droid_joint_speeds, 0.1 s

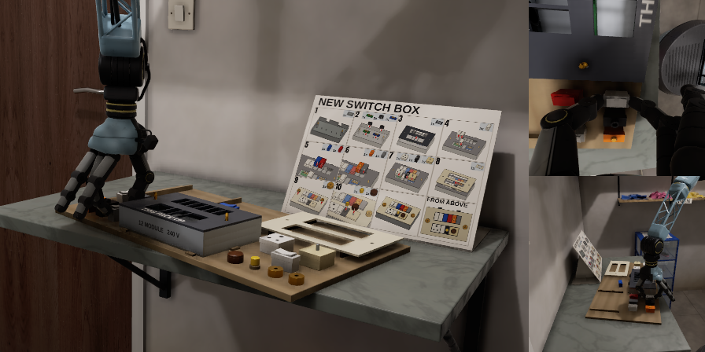R joints 48 49 44 118 -57 39 -132, 609 -121 47, -3 1 -100, -97 22 3, 39, tips 0 -33 176, 30 110 168, 0 29 178, -30 112 167. Torso joints 528. Camera -355 -970 374, 86 46 -20, 48 -88 4

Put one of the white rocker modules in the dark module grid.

[0.07, -0.08, 0.08, 0.02, 0.08, 0.06, -0.06, 0.84, 0.000, 0.000, 0.000, 0.000, -0.028, 0.017, 0.000, 0.000, 0.000, 0.000, -0.012, 0.011, 0.000]
